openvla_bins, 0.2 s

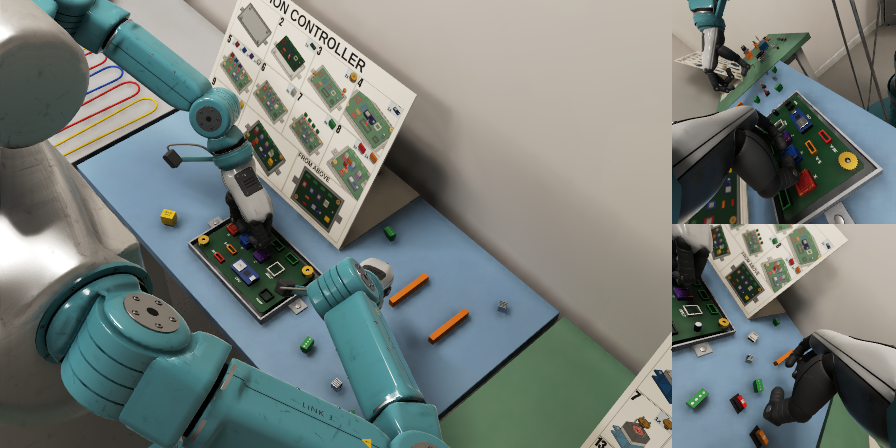R 44 130 1225, -1 63 78, 49 -67 55, 22, tips 17 21 107, 16 73 108, 7 43 74. L -142 23 1374, -7 65 76, -66 -60 46, 4, tips 18 -32 107, 19 -58 108, 6 -45 63. Base. Camera 1917, 1 -63 -78

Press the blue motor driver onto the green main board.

128 128 128 128 128 128 60 128 128 128 128 128 128 128 128 128 129 129 129 128 128 128 0 128 128 128 128 128 128 128 128 128 128 128 128
